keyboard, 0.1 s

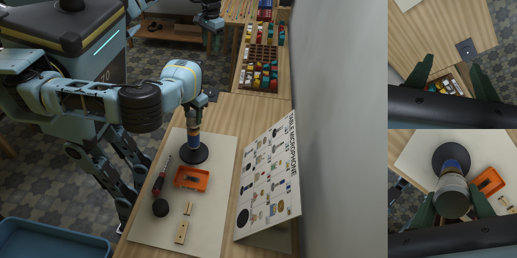R -14 666 722, 0 100 -2, 69 -1 -72, 52. L 61 521 1010, 1 100 0, -60 1 80, 60. Base. Camera 889, -1 71 70, 100 2 0

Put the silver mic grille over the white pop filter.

R> f5 x6
